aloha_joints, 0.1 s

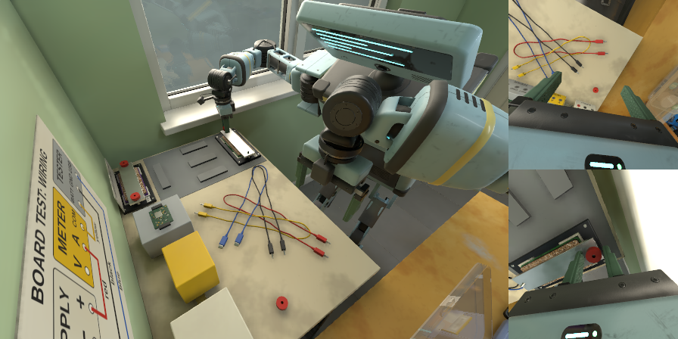R joints 106 107 -77 126 -87 88 43, 303 -507 50, -2 0 -100, -40 -91 1, 35. L joints 147 23 -92 95 -64 96 -107, 469 74 233, 0 0 -100, 0 100 0, 110. Torso joints 361. Base. Camera 781 206 606, -48 -54 -69, -74 67 0
[2.574, 0.408, -1.601, 1.666, -1.122, 1.684, -1.863, 1.00, 1.853, 1.866, -1.348, 2.191, -1.514, 1.535, 0.748, 0.32, 0.361, 0.000, 0.000, 0.000]

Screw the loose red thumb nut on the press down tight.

[2.574, 0.408, -1.601, 1.666, -1.121, 1.684, -1.863, 1.00, 1.841, 1.868, -1.338, 2.193, -1.514, 1.528, 0.233, 0.32, 0.361, 0.000, 0.000, 0.000]
